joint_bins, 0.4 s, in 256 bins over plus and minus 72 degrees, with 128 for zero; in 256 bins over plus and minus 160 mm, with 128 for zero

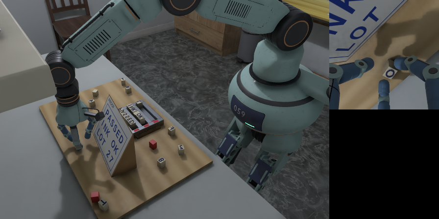R joints 17 56 62 3 55 -27, 604 -197 844, 0 0 -100, 99 15 0, 36, tips 0 -26 146, 22 13 147, -23 13 147. Torso joints 281. Base. Camera 723 435 1429, -45 -64 -62, -82 58 0

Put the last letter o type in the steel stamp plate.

128 128 128 128 128 128 30 128 137 128 119 123 128 137 123 128 128 128 128 128
